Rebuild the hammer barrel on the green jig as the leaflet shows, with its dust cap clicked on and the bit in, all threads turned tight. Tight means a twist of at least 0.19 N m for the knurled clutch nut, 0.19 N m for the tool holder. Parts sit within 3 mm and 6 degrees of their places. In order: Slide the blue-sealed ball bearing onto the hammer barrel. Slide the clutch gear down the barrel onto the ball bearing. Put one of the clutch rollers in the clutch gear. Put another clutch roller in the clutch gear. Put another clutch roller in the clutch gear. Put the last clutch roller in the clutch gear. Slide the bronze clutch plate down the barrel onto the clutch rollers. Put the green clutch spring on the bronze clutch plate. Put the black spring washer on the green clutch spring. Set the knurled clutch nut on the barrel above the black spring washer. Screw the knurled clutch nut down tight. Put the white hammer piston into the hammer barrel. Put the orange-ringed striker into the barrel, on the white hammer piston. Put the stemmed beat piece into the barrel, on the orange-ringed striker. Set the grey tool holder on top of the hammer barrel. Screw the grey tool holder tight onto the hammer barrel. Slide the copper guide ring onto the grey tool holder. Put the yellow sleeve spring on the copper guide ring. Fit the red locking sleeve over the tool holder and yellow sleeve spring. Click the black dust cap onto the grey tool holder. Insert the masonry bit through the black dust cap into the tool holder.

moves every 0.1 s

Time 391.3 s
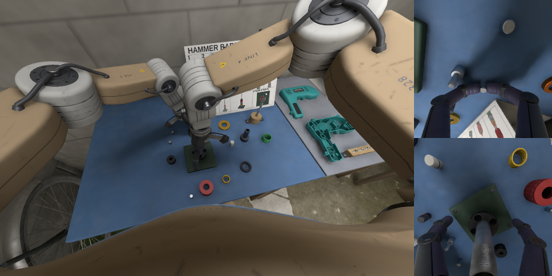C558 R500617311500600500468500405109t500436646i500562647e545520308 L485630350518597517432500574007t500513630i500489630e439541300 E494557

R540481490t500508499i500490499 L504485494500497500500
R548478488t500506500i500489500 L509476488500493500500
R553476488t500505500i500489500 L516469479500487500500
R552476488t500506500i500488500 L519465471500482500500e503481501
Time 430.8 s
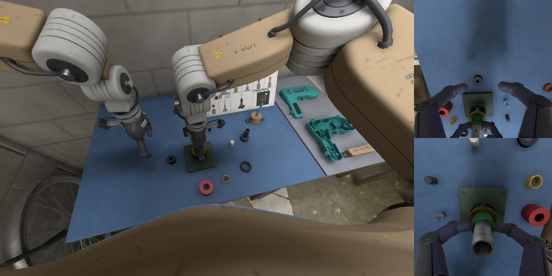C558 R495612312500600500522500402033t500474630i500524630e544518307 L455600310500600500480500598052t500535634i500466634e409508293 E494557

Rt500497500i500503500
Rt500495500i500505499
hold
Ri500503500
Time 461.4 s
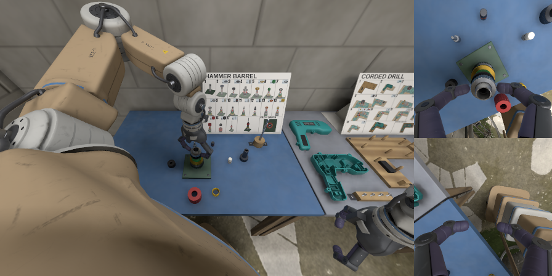C548 R586608263500600500441500419046t500468630i500531631e612514223 L492609331500600500593500463044t500531630i500470630e447517350 E543548

L500498499500441500500
L500499499500441500500e502500500
L500499498500440500500
L500498498500439500500
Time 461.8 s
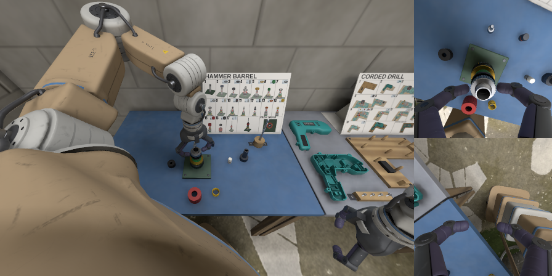C548 R586609263500600500441500419046t500468630i500531631e612514223 L492609331500600500588500547045t500531630i500470630e447516350 E543548

L500498498500439500500
L500499499500440500500e503499499
L500499499500440500500
L500498499500440500500
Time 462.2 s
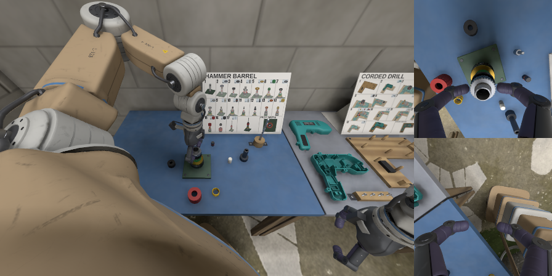C548 R586608263500600500441500419046t500468630i500531631e612514223 L492608331500600500519500598045t500531630i500470630e447516350 E543548

L500498498500441500500
L500499498500440500500e503500500
L499499499500439500500
L500498499500441500500
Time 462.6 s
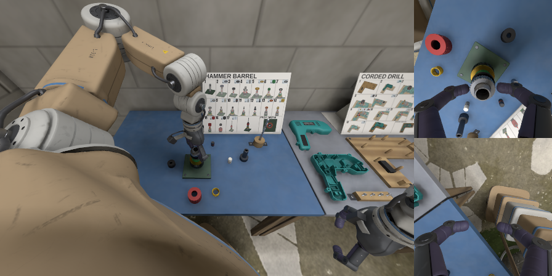C548 R586608263500600500441500419046t500468630i500531631e612514223 L492608331500600500445500584045t500531630i500470630e447517350 E543548

L500498498500441500500
L500499498500441500500e502499500
L500499499500439500500
L500498499500440500500t500494500i500504500
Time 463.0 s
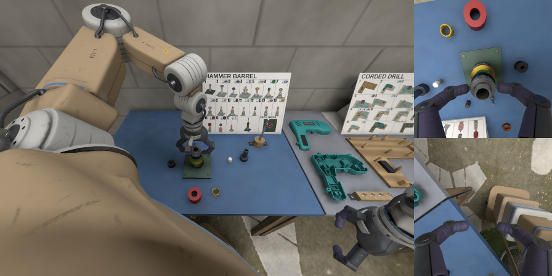C548 R586608263500600500441500419046t500468630i500531631e612514223 L492608331500600500401500511045t500531630i500470630e448517350 E543548

L499498498500441500500t500493500i500510500
L499499498500443499500i500506500e500499499
L500499498500462499500t500501500i500500501
L500499499500485500500t500497498i500506497
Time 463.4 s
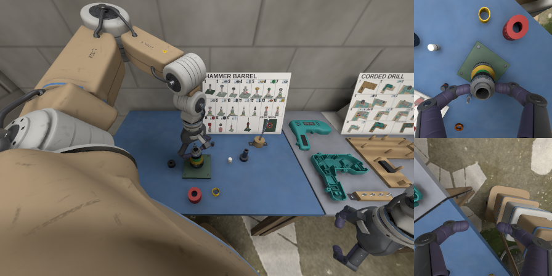C548 R586608263500600500441500419046t500468630i500531631e612514223 L492608331500600500421500439038t500527630i500472631e447517350 E543548

L500499499t500493497i500513494
Lt500489495i500519491
hold
Lt500488495
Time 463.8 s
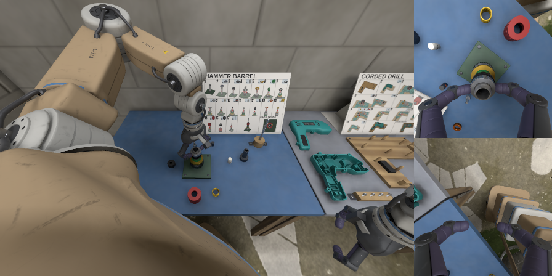C548 R586608263500600500441500419046t500468630i500531631e612514223 L492608331500600500421500439035t500526629i500474630e447517350 E543548

hold
L498498499
hold
hold
L499499499500524500500
